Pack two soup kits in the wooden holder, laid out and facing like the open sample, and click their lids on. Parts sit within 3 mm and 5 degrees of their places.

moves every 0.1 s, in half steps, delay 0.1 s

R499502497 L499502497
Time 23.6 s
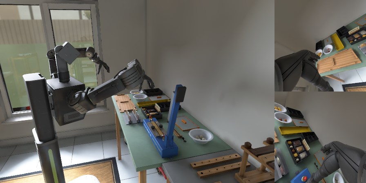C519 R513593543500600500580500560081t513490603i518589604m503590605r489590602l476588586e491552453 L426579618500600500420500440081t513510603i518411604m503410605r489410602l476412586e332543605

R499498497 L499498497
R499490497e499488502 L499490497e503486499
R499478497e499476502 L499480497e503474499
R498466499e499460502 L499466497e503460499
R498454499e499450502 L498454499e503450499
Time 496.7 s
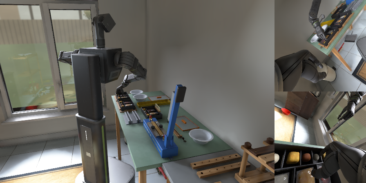C519 R452652680500600500410500544030t512510604i513568605m505537562r492534555l482533550e503582610 L383628708500600500400500501005t512474604i513448606m505464563r491466555l482467550e328551651

R491442501
R490444505
R490456505
hold
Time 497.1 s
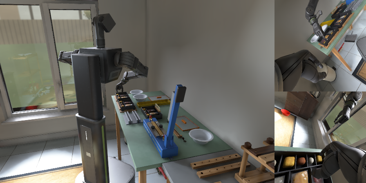C519 R451643681500600500410500544030t512510604i513568605m505537562r492534555l482533550e506578611 L383628708500600500400500501005t512474604i513448606m505464563r491466555l482467550e328551651

R494488500
hold
hold
hold
hold
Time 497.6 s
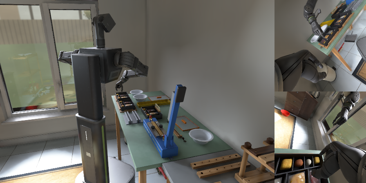C519 R451641682500600500410500544030t512510604i513568605m505537562r492534555l482533550e507576612 L383628708500600500400500501005t512474604i513448606m505464563r491466555l482467550e328551651

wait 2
R497500503500506500500
R494500511500512500500
R493500521501520498500
R491500528501526498500
R490498537501534498500
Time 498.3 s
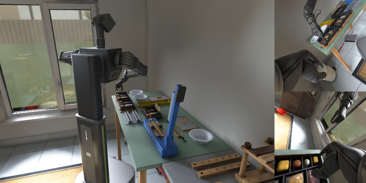C519 R450641684500600500413500550030t512510604i513568605m505537562r492534555l482533550e506576612 L383628708500600500400500501005t512474604i513448606m505464563r491466555l482467550e328551651

R488498542500538500500e470504509
R489500540500538500500
R488500536500534500500
R491500528503528499500
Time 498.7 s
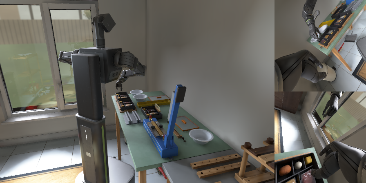C519 R449641691500600499425500566030t512510604i513568605m505537562r492534555l482533550e501576614 L383628708500600500400500501005t512474604i513448606m505464563r491466555l482467550e328551651

R491500520503520499500
R495500509503512499500
hold
hold
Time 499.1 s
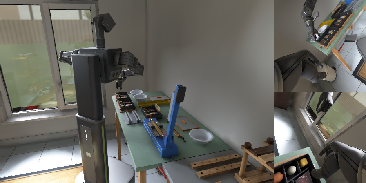C519 R448641695500600500432500574030t512510604i513568605m505537562r492534555l482533550e497575616 L383628708500600500400500501005t512474604i513448606m505464563r491466555l482467550e328551651

R497500497
hold
hold
hold
hold
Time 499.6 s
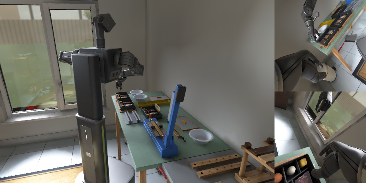C519 R448641695500600500433500574030t512510604i513568605m505537562r492534555l482533550e497575616 L383628708500600500400500501005t512474604i513448606m505464563r491466555l482467550e328551651

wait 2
R496504488498506499500
R494506479498510499500e516512489
R490512465498518499500e528520480
R488516454500524500500e535532472
R485520442500530500500e534544467
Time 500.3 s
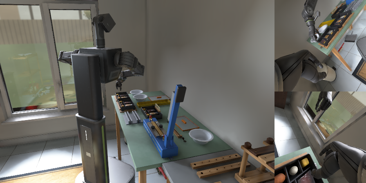C519 R448641693500600500436500577030t512510604i513568605m505537562r492534555l482533550e499576615 L383628708500600499400500501005t512474604i513448606m505464563r491466555l482467550e328551651

R482524439500532500500
R484532446500528500500
R489540458501522498500
R492542474
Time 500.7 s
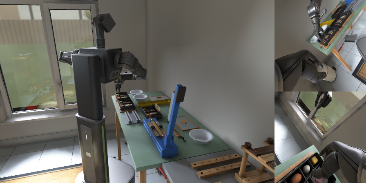C519 R446645684500600500450500586030t512510604i513568605m505537562r492534555l482533550e504583609 L384628708500600499400500501005t512474604i513448606m505464563r491466555l482467550e328551651

R494538485
R496528492500502500500
R497518497
R499510497
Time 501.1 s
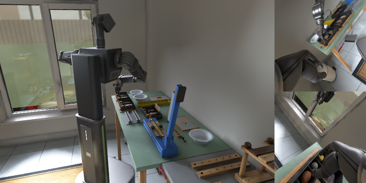C519 R445651681500600500454500589030t512510604i513568605m505537562r492534555l482533550e503587607 L383628708500600499400500501005t512474604i513448606m505464563r491466555l482467550e328551651

R500504500
R502502501
R502502501
hold
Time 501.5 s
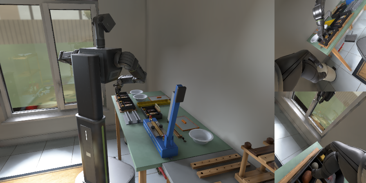C519 R446652681500600500455500589030t512510604i513568605m505537562r492534555l482533550e503588606 L383628708500600500400500501005t512474604i513448606m505464563r491466555l482467550e328551651

hold
R497500497
R497494497
R496480499
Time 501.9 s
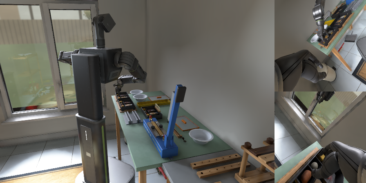C519 R446652682500600500455500589030t512510604i513568605m505537562r492534555l482533550e503588606 L383628708500600500400500501005t512474604i513448606m505464563r491466555l482467550e328551651

R497464501498496499500
R501456515498486499500
R506456527498474499500
R510462539500468500500
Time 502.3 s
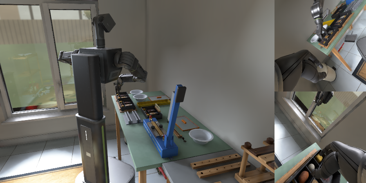C519 R446647682500600500453500588030t512510604i513568605m505537562r492534555l482533550e504585607 L383628708500600500400500501005t512474604i513448606m505464563r491466555l482467550e328551651

R510470541500466500500
R508476534502470501500
R503484524502478501500
R500490513502486501500
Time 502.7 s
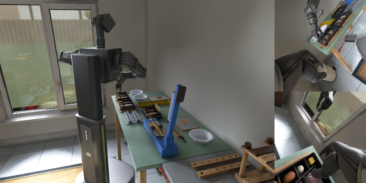C519 R448642689500600499438501578030t512510604i513568605m505537562r492534555l482533550e502579612 L383628708500600499400500501005t512474604i513448606m505464563r491466555l482467550e328551651

hold
hold
hold
hold
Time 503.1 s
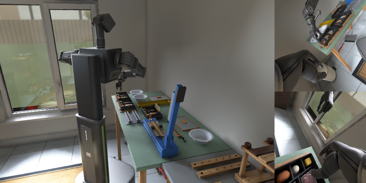C519 R449641691500600500433500574030t512510604i513568605m505537562r492534555l482533550e501579613 L383628708500600500400500501005t512474604i513448606m505464563r491466555l482467550e328551651

hold
hold
R499502496
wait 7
R509504497
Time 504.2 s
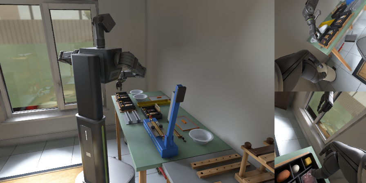C519 R449641691500600500433500574030t512510604i513568605m505537562r492534555l482533550e501579613 L383628708500600500400500501005t512474604i513448606m505464563r491466555l482467550e328551651

R523506495
R544512494e527500490
R561516493
R578520494
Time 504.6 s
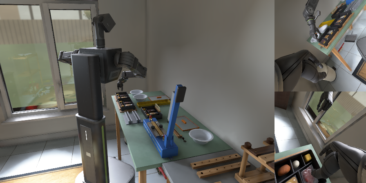C519 R453642690500600500433500574030t512510604i513568605m505537562r492534555l482533550e503579612 L383628708500600500400500501005t512474604i513448606m505464563r491466555l482467550e328551651

R584524494498500499500
R576530494
R559536494
R532536494
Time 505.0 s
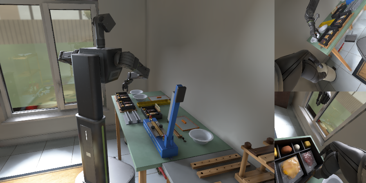C519 R467646690500600499433500574030t512510604i513568605m505537562r492534555l482533550e509580609 L384628708500600500400500501005t512474604i513448606m505464563r491466555l482467550e328551651

R513532494
R500522494
R494510494
hold
